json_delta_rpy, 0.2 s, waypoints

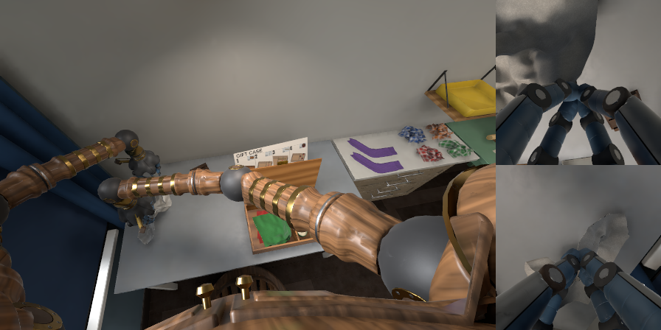R 476 365 211, 0 0 -100, 37 93 0, 0, tips 0 -8 183, 10 1 184, 0 11 180, -12 -2 177. L 695 355 209, 0 0 -100, 79 61 0, 1, tips 0 9 181, 11 1 180, -1 -11 181, -9 -1 183. Base. Camera 108 -8 1070, 55 -11 -83, -19 -98 0

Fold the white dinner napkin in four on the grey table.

{"right": {"position": {"x": -0.3, "y": -0.6, "z": 4.0}, "thumb": {"thumb_x": 0.0, "thumb_y": 23.0, "thumb_z": -12.5}, "index": {"index_x": -29.9, "index_y": -0.9, "index_z": -17.3}, "middle": {"middle_x": 0.0, "middle_y": -24.1, "middle_z": -15.9}, "ring": {"ring_x": 16.8, "ring_y": 2.8, "ring_z": -10.3}}, "left": {"position": {"x": -0.2, "y": 0.1, "z": 3.9}, "thumb": {"thumb_x": 0.0, "thumb_y": -18.3, "thumb_z": -10.7}, "index": {"index_x": -25.1, "index_y": -1.1, "index_z": -15.9}, "middle": {"middle_x": 0.7, "middle_y": 24.9, "middle_z": -15.5}, "ring": {"ring_x": 28.8, "ring_y": 1.1, "ring_z": -17.3}}, "base": {"forward": 0.0, "left": 0.1, "turn_left": 0.0}}
